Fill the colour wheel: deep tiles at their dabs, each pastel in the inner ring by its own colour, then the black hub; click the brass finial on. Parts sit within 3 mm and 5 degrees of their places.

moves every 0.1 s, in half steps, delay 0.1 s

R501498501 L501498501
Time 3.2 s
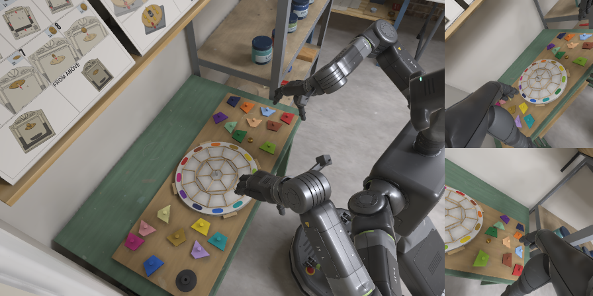C555 R545703430500600500428500569096t515488623i521606624m504606625r487607622l472604602e617665471 L515685338500600500572500431096t515512623i521394624m504394625r487393622l472396602e563671258

Lm500502500
Li498500500m500519499r500511501l500502501
Li496500500m500544485r500542494l502524507
Li495500500m501555462r502563467l506554496
Lm502541456r503551448l507561468
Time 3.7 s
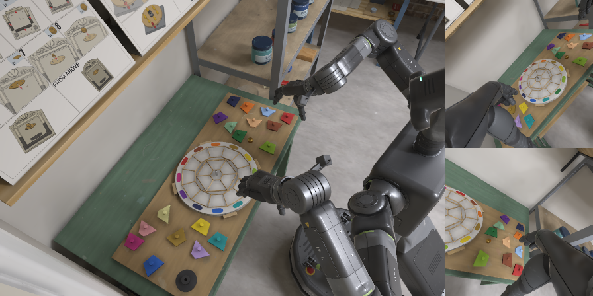C555 R545703430500600500428500569096t515488623i521606624m504606625r487607622l472604602e617665471 L515685338500600500572500431086t515512623i518395624m504427618r487422620l473410608e563671258

Li498500500m502518469l505539455
Lm501504487l501511465
Lm500501493l500499484
Lm500500495r500500495l500499493
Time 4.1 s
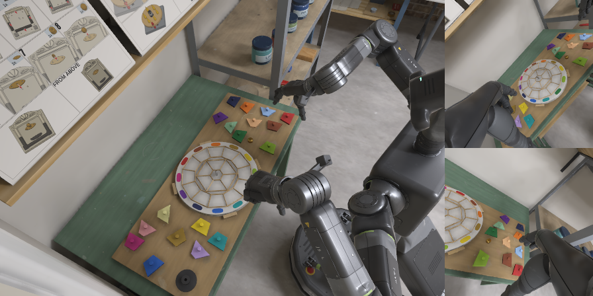C555 R545703430500600500428500569096t515488623i521606624m504606625r487607622l472604602e617665471 L515685338500600500572500431072t515512623i516395624m506456578r490460571l478461564e563671258

Rm500498500
Ri498500500m500481499r500489501l500498501
Ri496500500m500456485r500458494l502476507
Ri495500500m502445462r502437467l506446496
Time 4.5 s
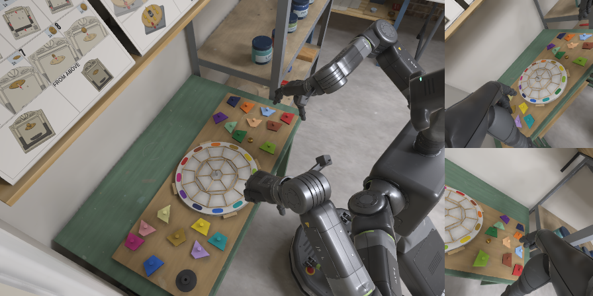C555 R545703430500600500428500569096t515488623i520606624m504594625r487600622l472602603e617665471 L515685338500600500572500431072t515512623i516394624m506456574r490460566l478461559e563671258

Rm502459456r503449447l507439468
Ri498500500m502482469r502476456l505461455
Rl501489465
Rm500499493r500500496l500501483
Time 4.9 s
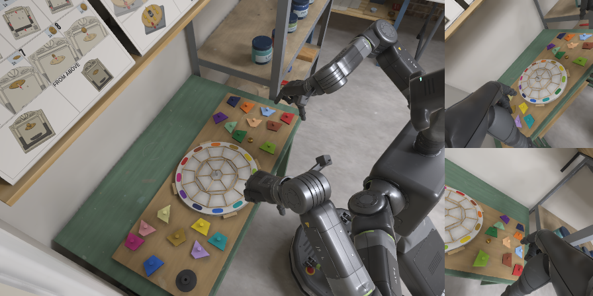C555 R545703430500600500428500569072t515488623i516604624m506544580r490539572l479538570e617665471 L515685338500600500572500431072t515512623i516394624m506456574r490460566l478461559e563671258

Rr500500498
R501500501r500501496l501500497
R501502501
Rr500500498e500494500 L500500503e501494496
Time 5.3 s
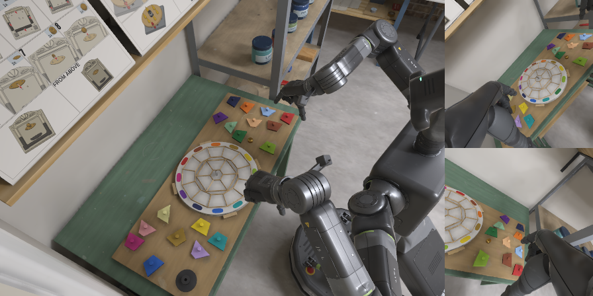C555 R545703430500600500428500569072t515488623i516605624m506544575r490540568l479539560e617665471 L515685338500600500572500431072t515512623i516394624m506456574r490460566l478461559e563671258

Rr500500499e501490499 Le501488493
Re501484499 Le503484492
Re501486499 L503500503e503482492
R501502504e501482499 Le504478490
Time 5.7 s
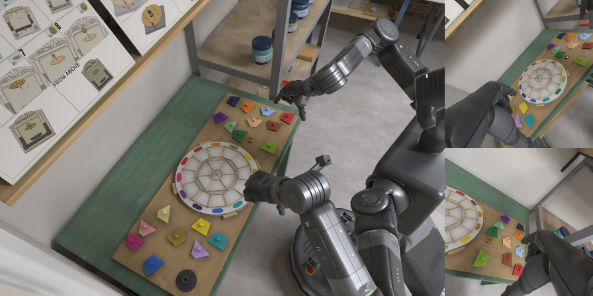C555 R545703430500600500428500569072t515488623i516605624m506544575r490540566l479539560e617663471 L515685338500600500572500431072t515512623i516394624m506456574r490460566l478461559e563669257

Re501480499 Le506474489
Re501478499 Le506472489
Re501476499 Le506468489
Re500474497 Le509464489
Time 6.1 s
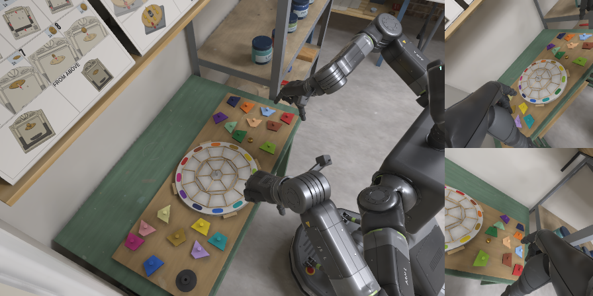C555 R545704430500600500428500569072t515488623i516605624m506543575r490540566l479539560e618660471 L515686338500600500572500431072t515512623i516394624m506456574r490460566l478461559e564664255

R501500501e500474497 Le510462490
Re500476497 Le510464490
Re500476497 Le509462492
Re499478499 Le509460492
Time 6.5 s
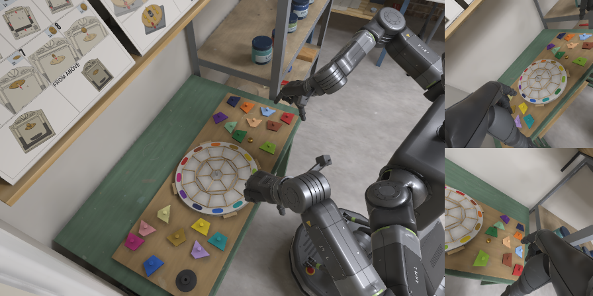C555 R545704430500600500428500569072t515488623i516605624m506543575r490540566l479539560e619654470 L515686338501600500572500431072t515512623i516394624m506456574r490460566l478461559e566657253

Re497476497 Le509458492
Re497476497 Le507456493
Re497476497 Le509454494
R501498501e496478499 Le507456496
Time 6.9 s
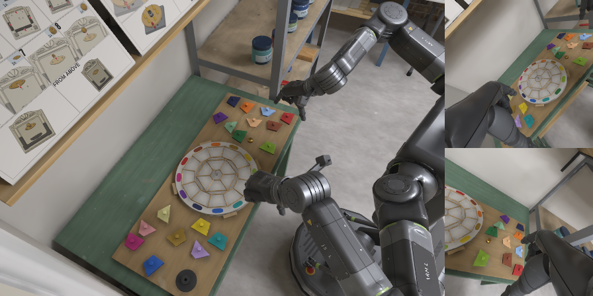C555 R545704430500600500428500569072t515488623i516605624m506543575r490540566l479539560e619650470 L515686338501600500572500431072t515512623i516394624m506456574r490460566l478461559e567649252

Re496480499 L501498501e504462496
Re496482499 L501496501e503468497
Re496486499 Le501474499
R501498501
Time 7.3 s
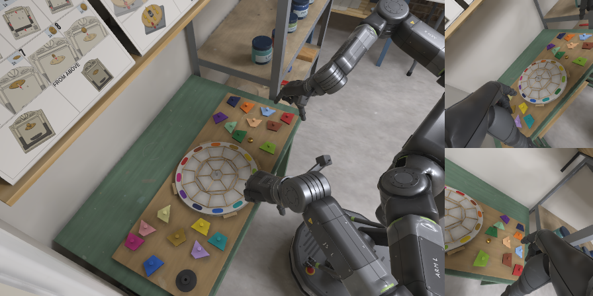C555 R545703430500600500428500569072t515488623i516605624m506543575r490540566l479539560e618646470 L515685338501600500572500431072t515512623i516394624m506456574r490460566l478461559e568641251

Re499492499 Le500484500
hold
hold
hold
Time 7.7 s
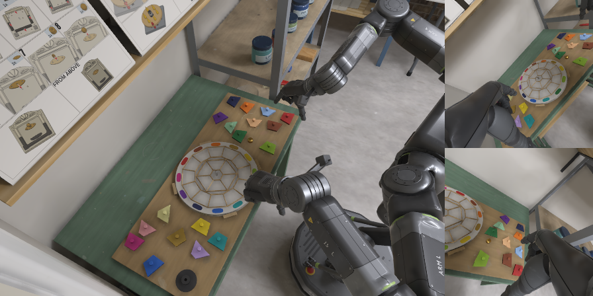C555 R545703430500600500428500569072t515488623i516605624m506543575r490540566l479539560e618644470 L515685338500600500572500431072t515512623i516394624m506456574r490460566l478461559e568637251

hold
hold
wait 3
L500498506497504500500
L499500507493508501500
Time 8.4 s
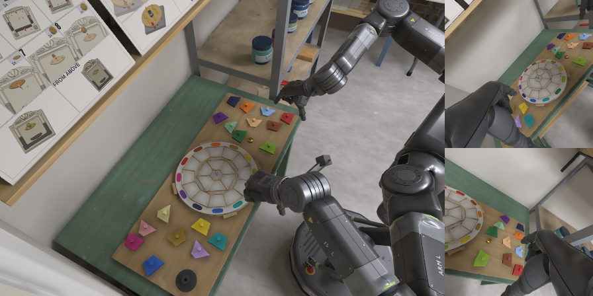C555 R545703430500600500428500569072t515488623i516605624m506544575r490540566l479539560e618644470 L515686338500600500572500431072t515512623i516394624m506456574r490460566l478461559e568638251

L497502511489514503500e477494508
L496504513487520504500e473490515
L496506518484526504500e463494517
L496508521482532504500e453496524
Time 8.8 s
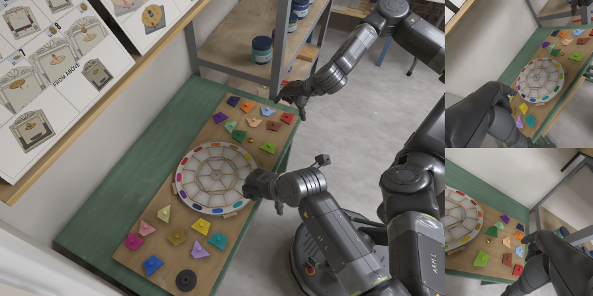C555 R545703430500600500428500569072t515488623i516605624m506544575r490540566l479539560e618644470 L514686339499600494566496425072t515512623i516394624m506456574r490460566l478461559e564637253

L496510527479536504500e445500526
L494514528477540503500e439504529
L495516532477544503500e435512533
L495520535480548503500e435522536
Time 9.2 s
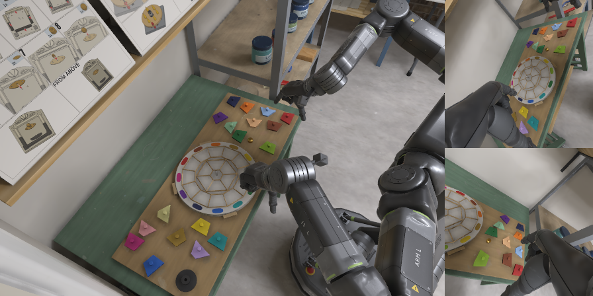C555 R545703430500600500428500569072t515488623i516605624m506544575r490540566l479539560e618644470 L513689343493598481546486412072t515512623i516394624m506456574r490460566l478461559e553637258

L497526537482552501500e436534535
L498530535484554498500e439544535
L501534533487554496500e443552536
L503538528490554493500e452562531
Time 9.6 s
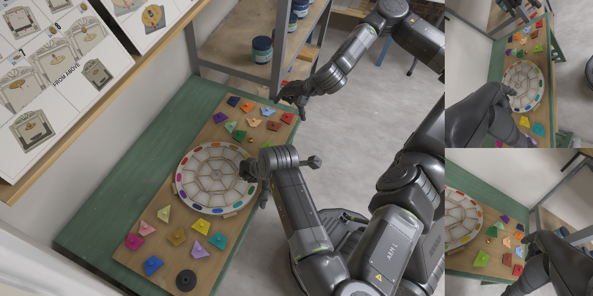C555 R544703430500600500428500569072t515488623i516605624m506543575r490540566l479539560e618644470 L511694349485595472514474404072t515512623i516394624m506456574r490460566l478461559e540643265

L503540523494552491500e462572529
L503546517497550491500e469580525
Re499498499 L503548509501546490500e483586517
L503552497503542489500e496588513
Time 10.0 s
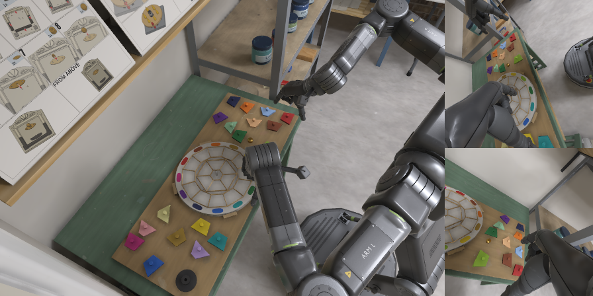C555 R544703430500600500428500569072t515488623i516605624m506544575r490540566l479539560e618644470 L511701354480594474482470406072t515512623i516394624m506456574r490460566l478461559e532657271

L504556484504538484500e508590506
L504556476507536485500e521590499
L507558465509530486500e534586492
L507560453509526486500
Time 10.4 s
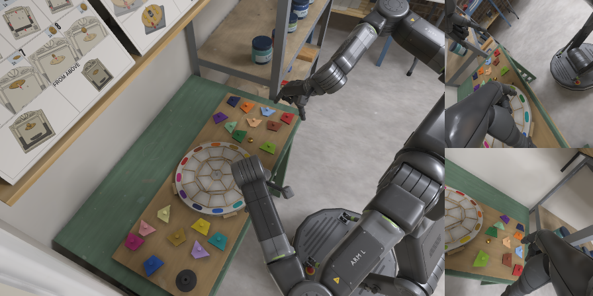C555 R544703430500600500428500569072t515488623i516605624m506544575r490540566l479539560e618644470 L511714352483597483451477416072t515512623i516394624m506456574r490460566l478461559e533675272

L510558445509522486500
L513556439509518489500
L516552436509514489500e558548476
L519546434507510490500e558536476
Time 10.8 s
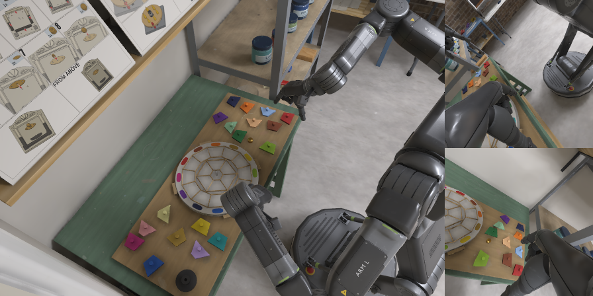C555 R544703430500600500428500569072t515488623i516605624m506544575r490540566l479539560e618644470 L513726342491599492437488423072t515512623i516394624m506456574r490460566l478461559e543690269

L519540434506508492500e555526476
L520534438504506493500e552522479
L519528445504504493500e544514482
L517522452503502494500
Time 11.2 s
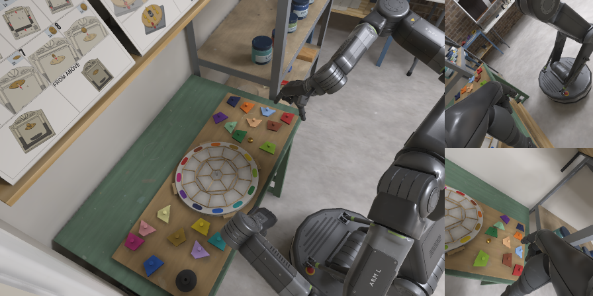C555 R544703430500600500428500569072t515488623i516605624m506544575r490540566l479539560e618644470 L517735329496600498432496427072t515512623i515394624m506456574r490460566l478461559e554696264

L514516461501502496500
L512512472500502497500
L507506485
hold
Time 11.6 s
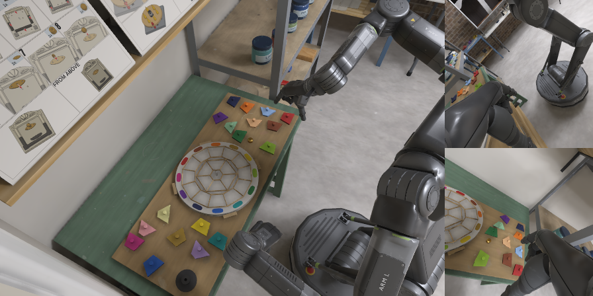C555 R545703430500600500428500569072t515488623i516605624m506543575r490540566l479539560e618644470 L519739321500600500431500428072t515512623i516394624m506456574r490460566l478461559e561698262

hold
hold
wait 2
L503494503
hold
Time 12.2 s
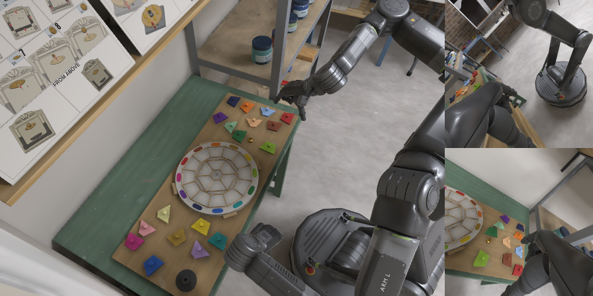C555 R545703430500600500428500569072t515488623i516605624m506543575r490540566l479539560e618644470 L520739320500600500431500428072t515512623i515394624m506456574r490460566l478461559e562698262

hold
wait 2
R503500500497500500500
R504504493492502500500
R507510485483504500500
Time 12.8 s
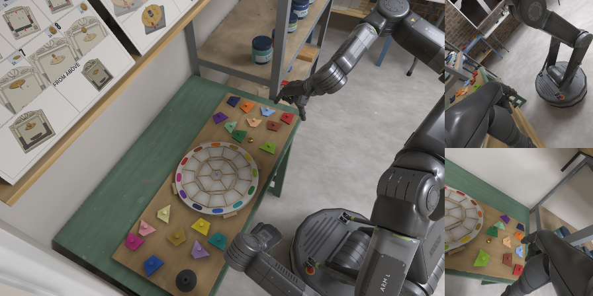C555 R545704430500600499428501569072t515488623i516605624m506543575r490540566l479539560e618644470 L520739320500600500431500428072t515512623i515394624m506456574r490460566l478461559e561698262

R510516473473508498500e503516506
R514518463463512497500e506518509
R517518452455516497500e508524511
R520516441445520495500e514526514
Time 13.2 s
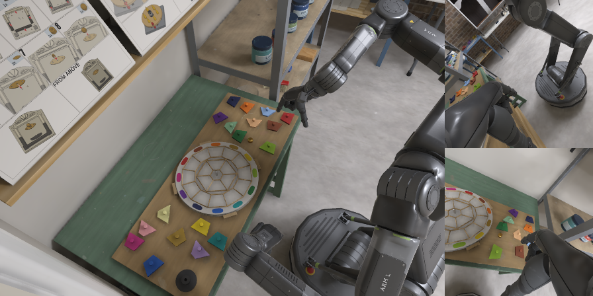C555 R547707423501598479432516572072t515488623i516605624m506543575r490540566l479539560e619647471 L520739320500600500431500428072t515512623i516394624m506456574r490460566l478461559e561698262

R523512432435524494500e515534516 Le499502499
R523502424427530491500e521538519
R523488421419536487500e521542519 Le500492500
R523480421411540481500e522548517
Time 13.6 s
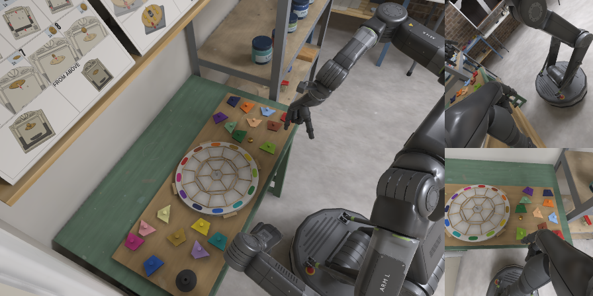C555 R550708407497579439447551568072t515488623i516606624m506543575r490540566l479539560e622653475 L520739320500600500431500428072t515512623i515394624m506456574r490460566l478461559e561699262

R519458425405546475500e530550519 Le503492500
R513448434398552468500e535564519
R508422445393556462500e538558516
R500420466389560452500e545564517
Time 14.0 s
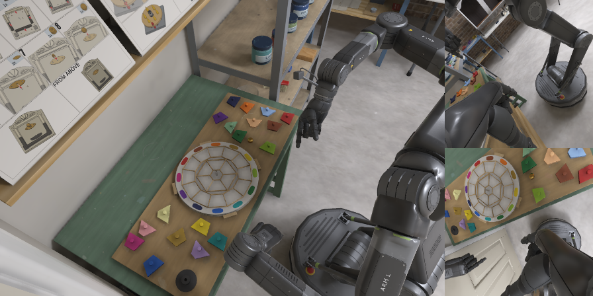C555 R553699392484536408473588539072t515488623i516606624m506543575r490540566l479539560e628663478 L520738320500600500431500428072t515512623i515394624m506456574r490460566l478461559e561698262

R492408491384562445500e548562515
R483406517382562437500e551564512
R476408544378558433500e552564507
R467414563372556430500e549566502
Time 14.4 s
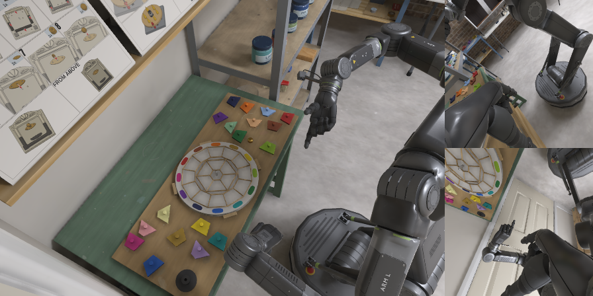C555 R549678390441473424514589457072t515488623i515606624m506543575r490540566l479539560e637674481 L520739320500600500431500428072t515512623i515394624m506456574r490460566l478461559e561698262

R458420580366554430500e542568495 L501498501
R453434586366550432500
R450452589370544437500
R451474584376538442500
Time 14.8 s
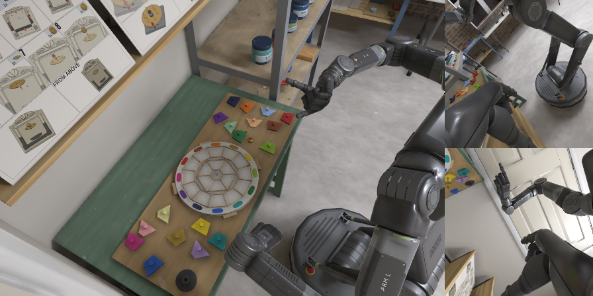C555 R539663408407468483513513402072t515488623i515606624m506543575r490540566l479539560e645686481 L520739320500600500431500428072t515512623i516394624m506456574r490460566l478461559e561698262

R456498580379536442500
R463526576385534440500e496566462
R474550573392534441500e497562460
R487572572403534441500e505560462
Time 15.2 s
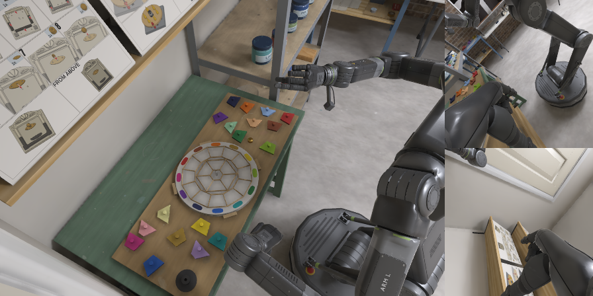C555 R530666425402511517480438424072t515488623i515606624m506543575r490540566l479539560e645698476 L520739320500600500431500428072t515512623i516394624m506456574r490460566l478461559e561698262

R501586575413536443500e509554466
R516594579427538443500e516548470
R530600585442540447500e523540475
R546600587457540447500e527534479
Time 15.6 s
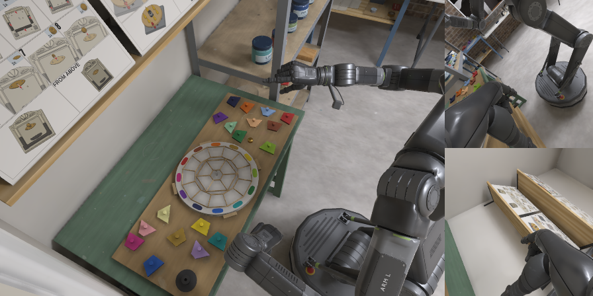C555 R531682438417553520443423470072t515488623i515606624m506543575r490540566l479539560e647708469 L520739320500600500431500428072t515512623i516394624m506456574r490460566l478461559e562698262

R559600585464540449500e530530482
R569594576471536450500e530526485
R573590566472532452500e528522486
R576580552475528455500e526518489
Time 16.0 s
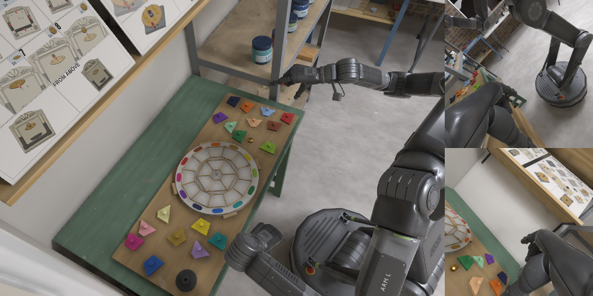C555 R543703454447582519417445507072t515488623i515606624m506543575r490540566l479539560e654714466 L520739320500600500431500428072t515512623i516394624m506456574r490460566l478461559e562698262

R576570540478524457500e523516489
R573562532482520462500e521514490
R569554525483516466500e520512489
R565546517485514470500e517508492
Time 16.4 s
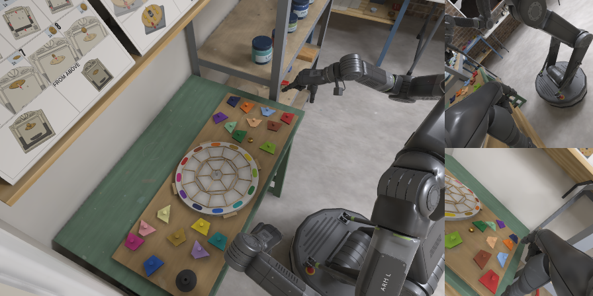C555 R560720462478597510408476530072t515488623i515606624m506543575r490540566l479539560e660718464 L520739320500600500431500428072t515512623i515394624m506456574r490460566l478461559e561698262

R556534512487512473500e514506494
R548528509489510477500e510504496
R537520509492506483500e507504496
R527514507493504487500
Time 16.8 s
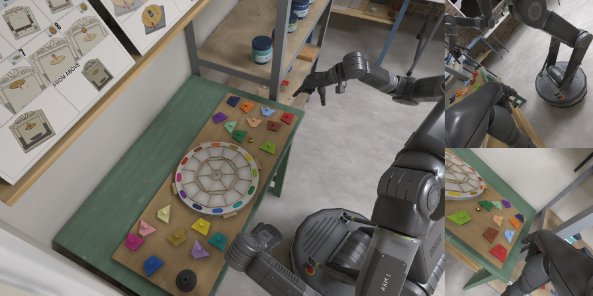C555 R572727464495600502408495539072t515488623i515606624m506543575r490540566l479539560e663720462 L520739320500600500431500428072t515512623i516394624m506456574r490460566l478461559e561698262

R516508504
hold
hold
hold
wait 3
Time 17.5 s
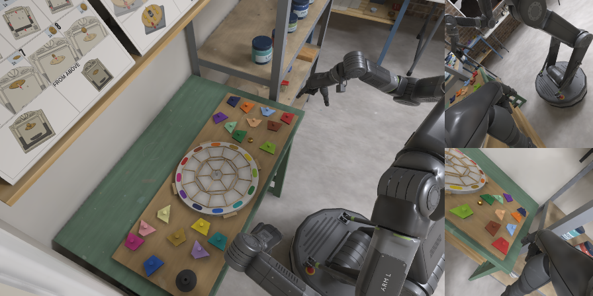C555 R574729464500600500408500540072t515488623i515606624m506543575r490540566l479539560e665720462 L520739320500600500431500428072t515512623i515394624m506456574r490460566l478461559e561698262

hold
B503501500
B513505501
R499500504 B527511502
B541516503
B551520503
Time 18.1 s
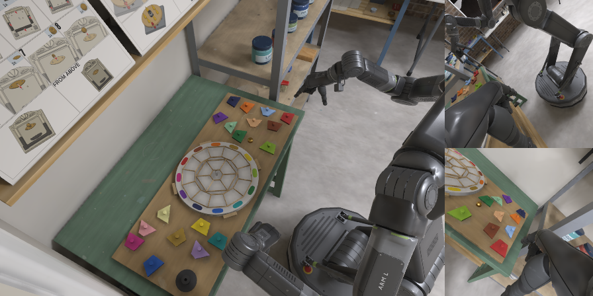C555 R571728466499600501408499540072t515488623i515606624m506543575r490540566l479539560e659720464 L517738321499600500431500428072t515512623i516394624m506456574r490460566l478461559e556698264

B556522504
B557522504
B552520504
B544517503
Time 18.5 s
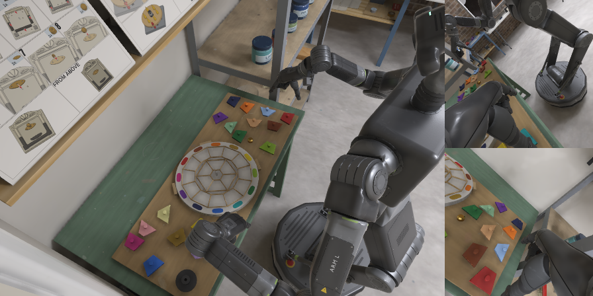C555 R545729475500600500408500539072t515488623i515606624m506543575r490540566l479539560e636720473 L493739330500600500432500427072t515512623i516394624m506456574r490460566l478461559e535698272

B532513503
B518507501
hold
hold
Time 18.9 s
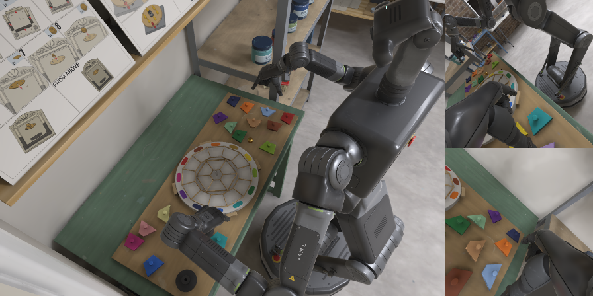C555 R530729480500600500407500538072t515488623i515606624m506543575r490540566l479539560e621720479 L479739335500600500432500426072t515512623i515394624m506456574r490460566l478461559e523698277

R507496499500500500500
hold
hold
hold
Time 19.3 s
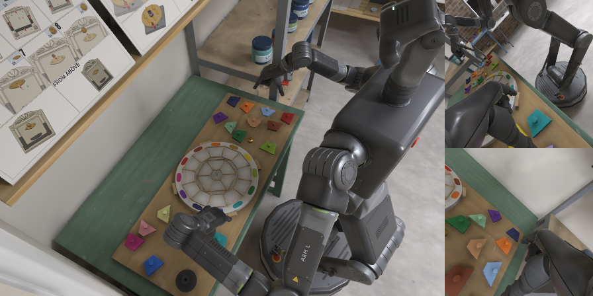C555 R532728480500600500408500538072t515488623i515606624m506543575r490540566l479539560e621720479 L481738334500600500432500427072t515512623i516394624m506456574r490460566l478461559e522698277

hold
R503500503
hold
hold
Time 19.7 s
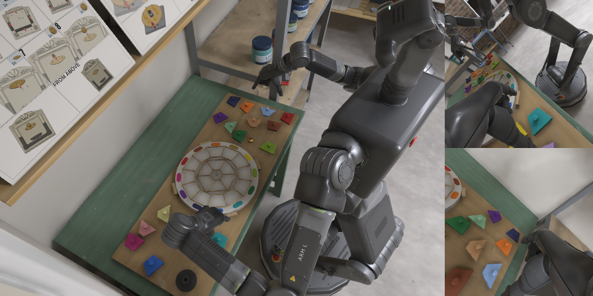C555 R531729480500600500408500538072t515488623i515606624m506543575r490540566l479539560e621720479 L479739335500600500432500427072t515512623i515394624m506456574r490460566l478461559e522698277

hold
R499502496t500505501i500495501 L500494503t500495501i500505501e499492496
R499506487500502500500t500511501i500490501 L500492503500498500500t500489502i500510502e496484493
R500512475500504500500t500512501i500489501 L501492501500496500500t500488501i500511501e499482490
